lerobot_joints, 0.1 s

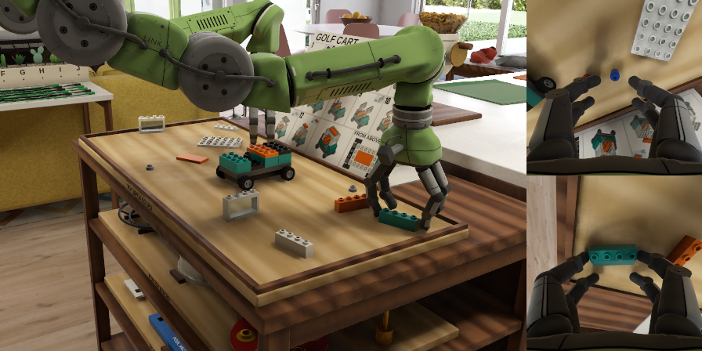R joints 15 37 18 43 144 117 17, 648 -340 37, 7 3 -100, -33 94 0, 65, tips 18 -42 147, 18 39 147, -18 32 146, -18 -33 146. L joints -9 37 22 42 136 126 25, 645 104 59, 0 0 -100, 50 87 0, 38, tips 19 27 146, 18 -27 147, -18 -39 147, -18 37 146. Torso joints 756. Base. Camera -14 -950 404, 50 80 -34, 85 -53 1
{"right_j1.pos": 15.2, "right_j2.pos": 37.0, "right_j3.pos": 18.0, "right_j4.pos": 43.3, "right_j5.pos": 143.5, "right_j6.pos": 116.6, "right_j7.pos": 16.7, "right_grip.pos": 52, "right_thumb_x.pos": 18.0, "right_thumb_y.pos": -42.4, "right_thumb_z.pos": 147.0, "right_index_x.pos": 18.4, "right_index_y.pos": 38.8, "right_index_z.pos": 146.8, "right_middle_x.pos": -18.4, "right_middle_y.pos": 31.7, "right_middle_z.pos": 146.1, "right_ring_x.pos": -18.4, "right_ring_y.pos": -32.6, "right_ring_z.pos": 146.3, "left_j1.pos": -9.4, "left_j2.pos": 36.6, "left_j3.pos": 22.0, "left_j4.pos": 42.1, "left_j5.pos": 135.8, "left_j6.pos": 125.6, "left_j7.pos": 25.3, "left_grip.pos": 30, "left_thumb_x.pos": 18.6, "left_thumb_y.pos": 27.4, "left_thumb_z.pos": 146.2, "left_index_x.pos": 18.4, "left_index_y.pos": -27.0, "left_index_z.pos": 146.6, "left_middle_x.pos": -18.4, "left_middle_y.pos": -39.1, "left_middle_z.pos": 146.6, "left_ring_x.pos": -18.4, "left_ring_y.pos": 36.6, "left_ring_z.pos": 146.3, "t1.pos": 756.0, "forward.pos": 0.0, "left.pos": 0.0, "turn_left.pos": 0.0}

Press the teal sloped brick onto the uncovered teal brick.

{"right_j1.pos": 14.5, "right_j2.pos": 41.9, "right_j3.pos": 15.1, "right_j4.pos": 38.4, "right_j5.pos": 142.1, "right_j6.pos": 116.1, "right_j7.pos": 17.4, "right_grip.pos": 62, "right_thumb_x.pos": 18.0, "right_thumb_y.pos": -48.4, "right_thumb_z.pos": 147.0, "right_index_x.pos": 18.4, "right_index_y.pos": 46.1, "right_index_z.pos": 146.8, "right_middle_x.pos": -18.4, "right_middle_y.pos": 45.7, "right_middle_z.pos": 147.1, "right_ring_x.pos": -18.4, "right_ring_y.pos": -45.6, "right_ring_z.pos": 147.3, "left_j1.pos": -9.4, "left_j2.pos": 36.5, "left_j3.pos": 22.1, "left_j4.pos": 42.3, "left_j5.pos": 135.8, "left_j6.pos": 125.5, "left_j7.pos": 25.3, "left_grip.pos": 30, "left_thumb_x.pos": 18.6, "left_thumb_y.pos": 27.3, "left_thumb_z.pos": 146.1, "left_index_x.pos": 18.4, "left_index_y.pos": -26.7, "left_index_z.pos": 146.6, "left_middle_x.pos": -18.4, "left_middle_y.pos": -27.1, "left_middle_z.pos": 146.7, "left_ring_x.pos": -18.4, "left_ring_y.pos": 30.6, "left_ring_z.pos": 146.3, "t1.pos": 756.0, "forward.pos": -0.2, "left.pos": 0.1, "turn_left.pos": 0.0}
